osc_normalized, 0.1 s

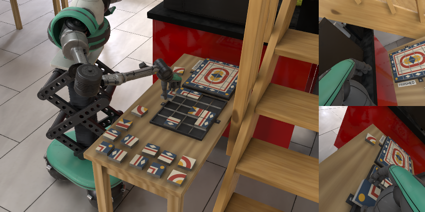R 453 -154 64, 1 0 -100, 30 95 0, 50, tips 15 14 124, 23 79 125, 6 79 125, -10 43 56, -22 42 51. L 478 275 382, 0 0 -100, -100 0 0, 96, tips 15 12 123, 21 -106 124, 4 -106 125, -13 -107 122, -28 -104 102. Camera 624 -1619 1081, -12 79 -60, 99 15 1

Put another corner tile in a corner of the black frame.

[-0.022, -0.169, -0.012, 0.004, 0.003, -0.007, 0.27, -0.003, -0.019, 0.007, -0.001, 0.013, 0.003, 0.001, 0.009, 0.004, 0.000, 0.000, 0.000, 0.000, 0.000, 0.000, 0.000, 0.000, 0.000, 0.000, 0.000, 0.000, -1.00, 0.000, 0.000, 0.000, 0.000, 0.000, 0.000, 0.000, 0.000, 0.000, 0.000, 0.000, 0.000, 0.000, 0.000, 0.000]
